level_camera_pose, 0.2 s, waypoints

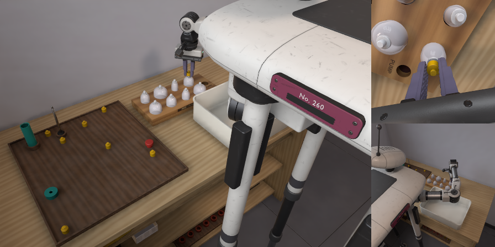R 21 675 1144, 0 100 0, -97 0 26, 17. Base. Camera 1528, 1 64 77, 100 -1 0
R505669536500600500403500526017 B500500500

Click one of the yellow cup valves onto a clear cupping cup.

R505672536500600500403500526009
